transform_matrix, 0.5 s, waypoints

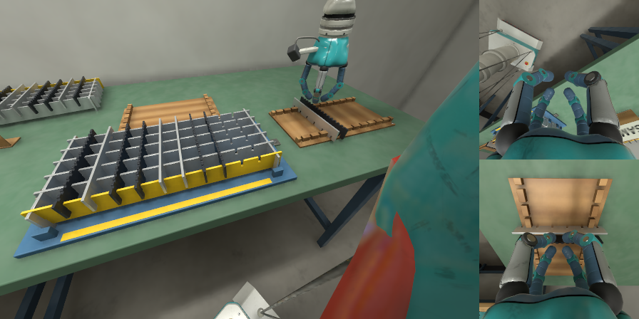R 303 -493 84, -3 -6 -100, 34 -94 4, 18, tips 0 -16 123, 16 0 123, 0 16 123, -16 0 123. L 381 370 165, 0 0 -100, 30 95 0, 27, tips 0 21 123, 20 0 123, 0 -20 123, -20 0 123. Base. Head -44 44. Camera 135 -57 269, 52 -50 -69, -70 -72 0
right matrix: 0.939 0.343 -0.025 0.303 0.341 -0.938 -0.057 -0.493 -0.043 0.044 -0.998 0.084; gripper: 0.018; thumb: 0.000 -0.016 0.123; index: 0.016 0.000 0.123; middle: 0.000 0.016 0.123; ring: -0.016 0.000 0.123
left matrix: -0.954 0.299 0.001 0.381 0.299 0.954 0.001 0.370 0.000 0.001 -1.000 0.165; gripper: 0.027; thumb: 0.000 0.021 0.123; index: 0.020 0.000 0.123; middle: 0.000 -0.020 0.123; ring: -0.020 0.000 0.123
base: 0.000 0.000 0.000
head: -0.769 0.767

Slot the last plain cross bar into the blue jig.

right matrix: 0.939 0.343 -0.025 0.302 0.341 -0.938 -0.058 -0.498 -0.044 0.046 -0.998 0.041; gripper: 0.019
left middle: 0.000 -0.020 0.124
